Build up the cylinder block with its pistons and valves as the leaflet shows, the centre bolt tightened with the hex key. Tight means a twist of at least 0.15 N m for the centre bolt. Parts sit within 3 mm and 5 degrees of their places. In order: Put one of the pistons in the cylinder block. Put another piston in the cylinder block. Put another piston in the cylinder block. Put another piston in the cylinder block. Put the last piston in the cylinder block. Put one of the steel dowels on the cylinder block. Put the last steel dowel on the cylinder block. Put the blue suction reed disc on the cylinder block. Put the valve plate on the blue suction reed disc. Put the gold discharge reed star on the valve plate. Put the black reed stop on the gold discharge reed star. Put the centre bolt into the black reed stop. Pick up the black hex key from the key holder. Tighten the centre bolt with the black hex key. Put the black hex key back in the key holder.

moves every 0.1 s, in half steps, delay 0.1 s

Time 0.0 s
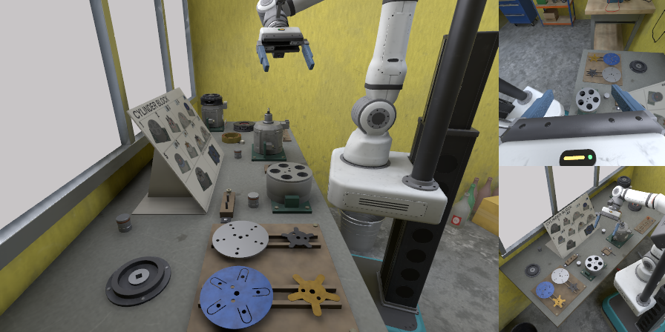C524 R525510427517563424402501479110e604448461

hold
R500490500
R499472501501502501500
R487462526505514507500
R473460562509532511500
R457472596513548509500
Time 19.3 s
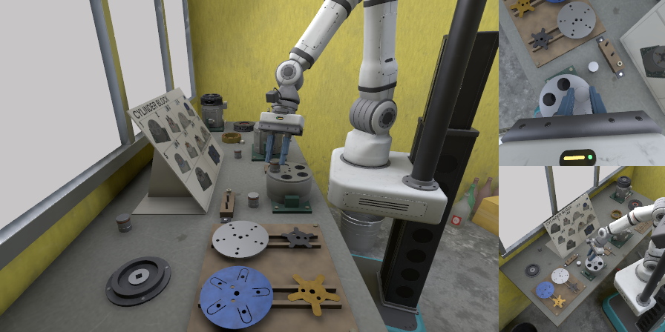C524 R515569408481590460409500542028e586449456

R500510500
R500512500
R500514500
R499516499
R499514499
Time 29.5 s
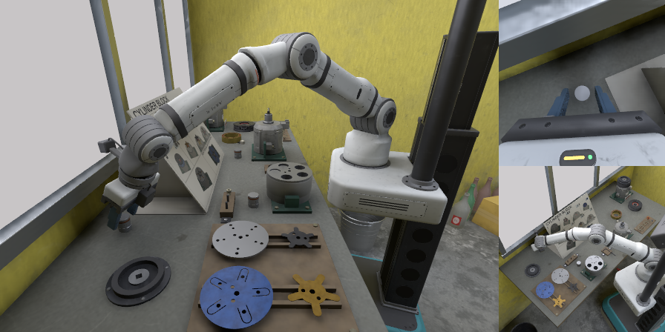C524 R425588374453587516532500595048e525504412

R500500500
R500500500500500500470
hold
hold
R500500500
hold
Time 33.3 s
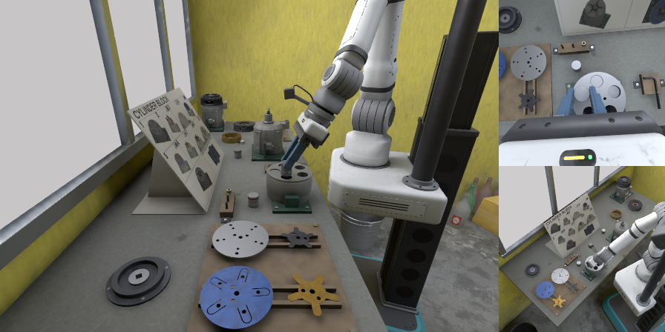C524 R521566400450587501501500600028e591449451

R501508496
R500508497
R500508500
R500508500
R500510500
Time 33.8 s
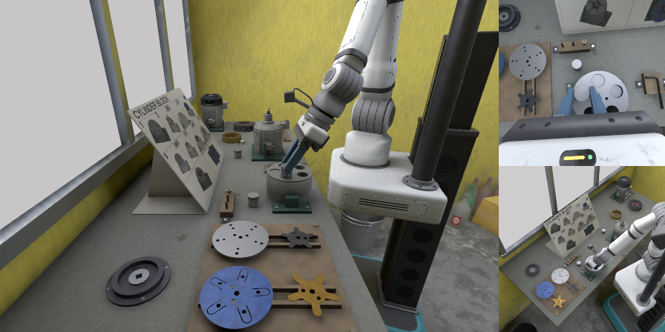C524 R521568400450587501501500600028e590450449

R500510500
R500510500
R500510500
R500510500
R500508500
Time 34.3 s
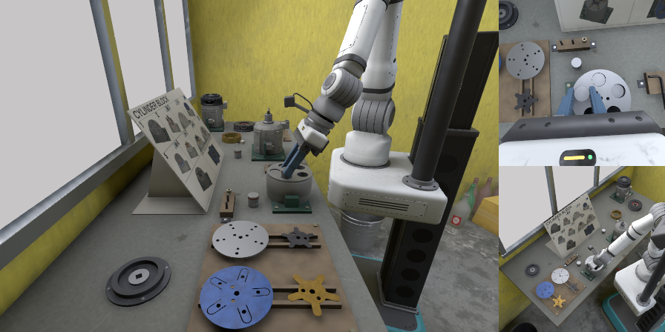C524 R521571400450587501501500600028e589450447

R500506500
hold
hold
hold
R500500500499500501510
hold
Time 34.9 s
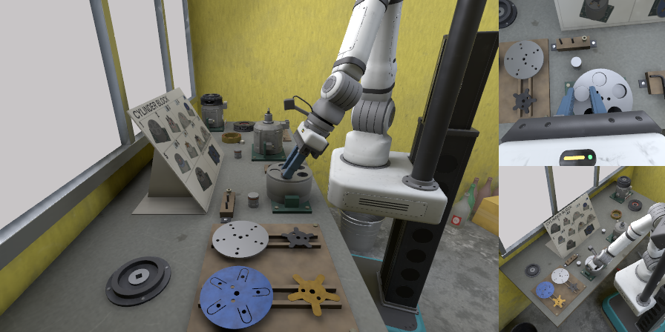C524 R521572400450587501501500600028e588450446

R500500500500500500500
hold
hold
hold
hold
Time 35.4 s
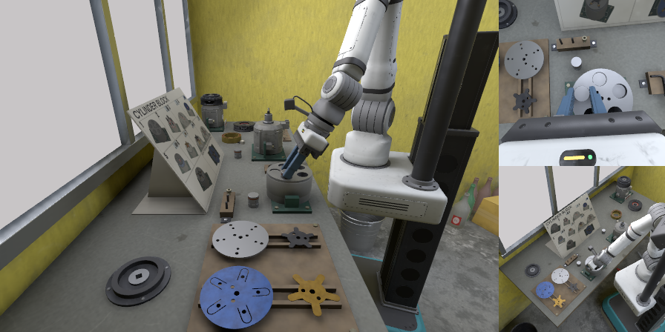C524 R521572400450587500501500600028e588450446

hold
R500492500
R500480500
R500460500
R500438500
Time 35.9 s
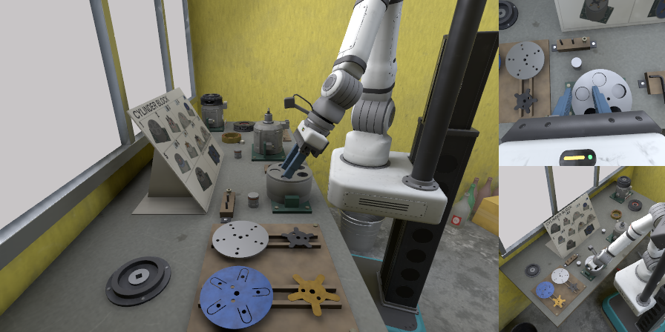C524 R521571400450587500501500600038e589450447

R500434500
R500448500
R500470500
R500486500
R500496500
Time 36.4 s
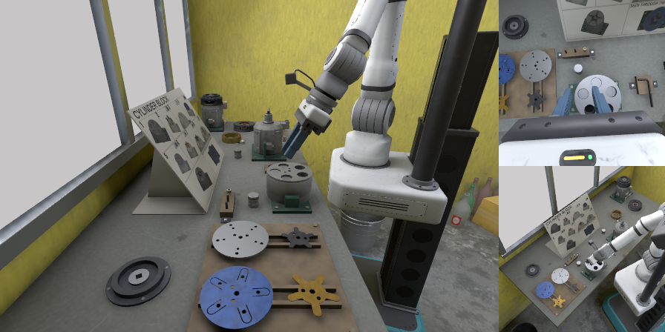C524 R521558400450587500501500600038e596449456

hold
hold
B498500498
B493500493
B485500483
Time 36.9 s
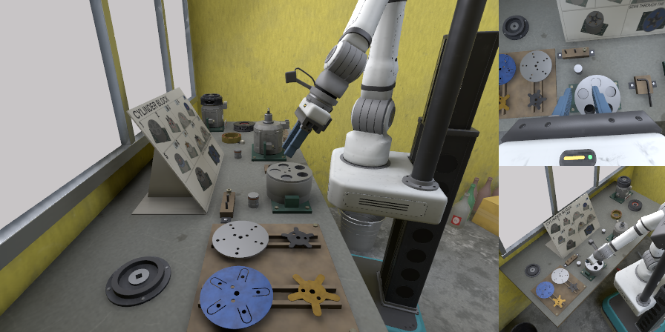C524 R522557400450587500501500600038e597449456

B476501471
R501500501 B468501460
B461501450
B455502440
R500498500500502500500 B450503431
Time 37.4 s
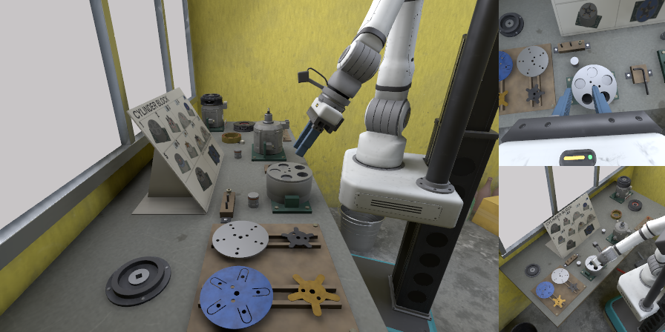C524 R530557401450587504508500600038e608449453

B446504426
R500500500 B444505421
B443506419
B444507421
B445508425
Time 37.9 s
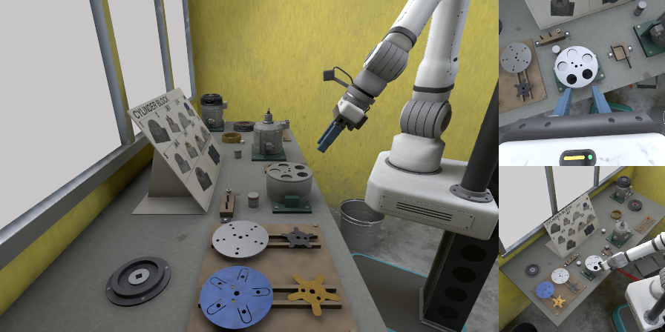C524 R548557410452587514529500596038e637449442

B449508431
B454510440
B460510453
B467511466
R499500499 B474512478
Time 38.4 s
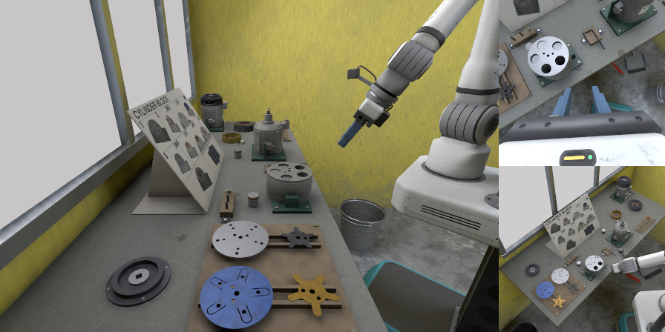C524 R562557418456587524548500588038e655449433

B482512489
R499500499500498500500 B489512501
B496513512
B499513525
B500513540
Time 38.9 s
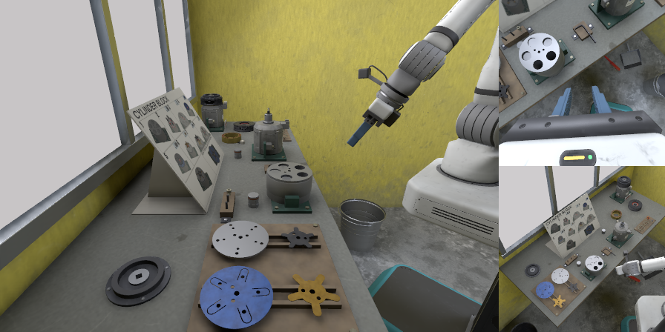C524 R568557417457587526551500586038e661449428

R501500499 B500513558
R500500497 B501513575
R500500497 B502513588
B503512592
B503512590
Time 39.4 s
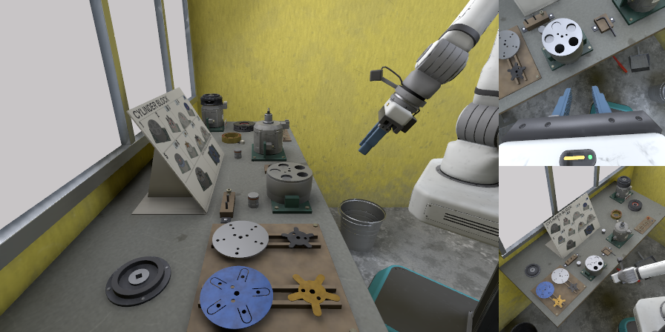C524 R570557398453587518536500593038e660449425

B503512581
B502511568
B502510551
hold
R499500501
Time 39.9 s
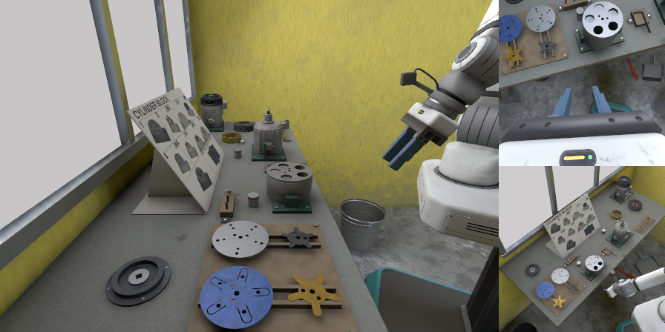C524 R575557378451587509517500599038e657449422

R499500504
hold
hold
hold
R500484500 B500500500
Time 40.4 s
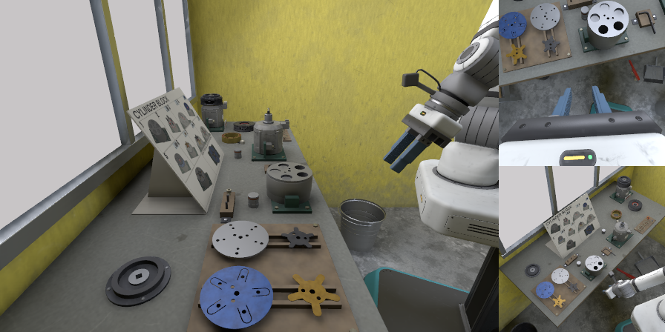C524 R575557378451587508516500599038e657449422

R494468497499500501500
R467464492496500502500
R438472488496502502510
R405486489497504500500
R381500500
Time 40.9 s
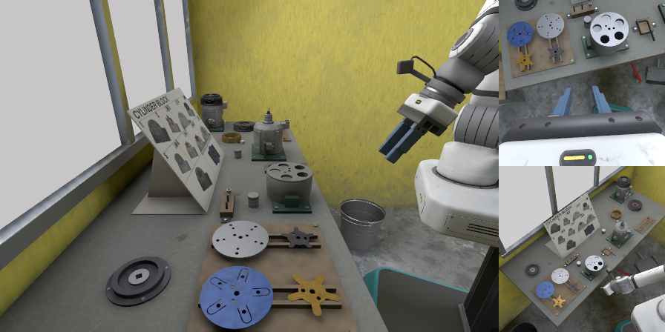C524 R568551376450586506517502599039e656449422

R373512512499500499500
R375520519500498497500
R377526529500496497500
R380532534500494497500
R385540541
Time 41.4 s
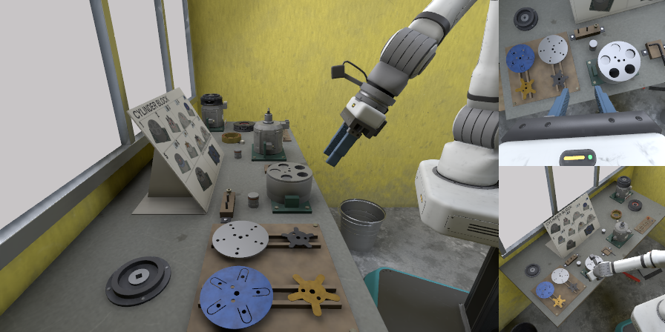C524 R535555380452588506516502599048e631455412

R392548545501494499500
R401560550501494499500
R411570554503496497500
R433574547501498496500
R455570535503498494500
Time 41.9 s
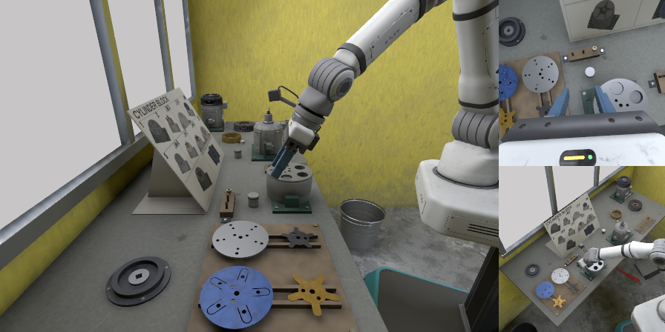C524 R511567392454589505512501599048e612463411

R474554520
R483536507
R492520500
hold
hold
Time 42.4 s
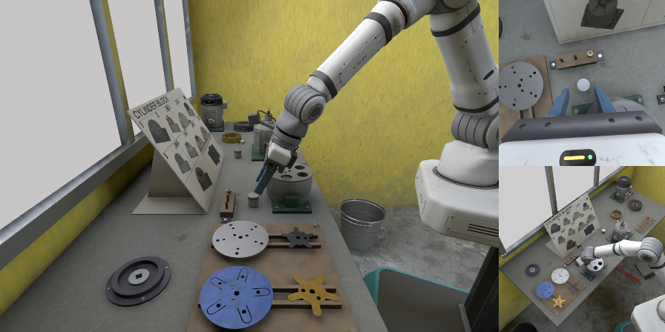C524 R504580397457590505512500599048e601471411

hold
R496506502
R492516503
R485528505
R482534505
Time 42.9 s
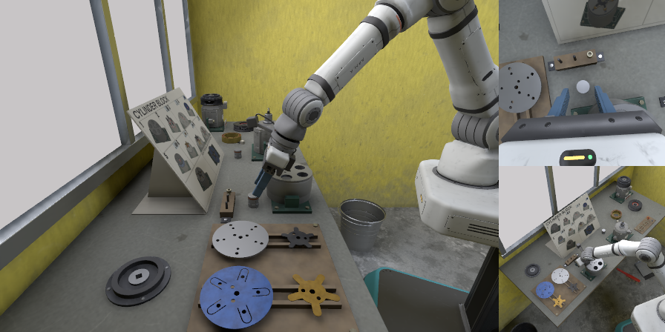C524 R502583397456590505511500599048e598473411

R485532505
R489522503499502501500
R494510500
R499502499500500500500
hold
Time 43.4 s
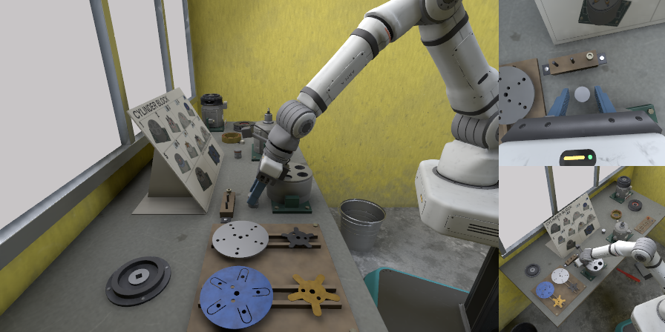C524 R499588398456590505512500599048e595476411

R500498500500500500470
R500500500
hold
hold
hold
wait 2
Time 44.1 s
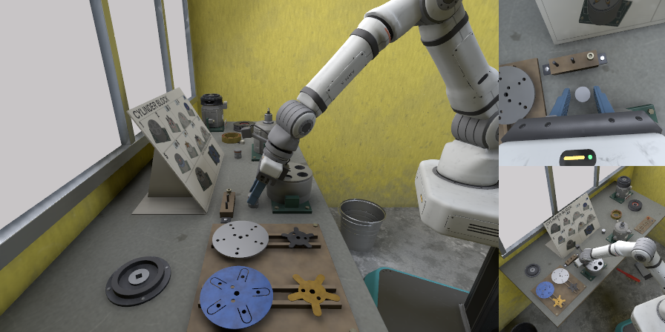C524 R499588398456590505512500599039e595476411

hold
hold
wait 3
R500484500
R500466500
R501444501499502501500
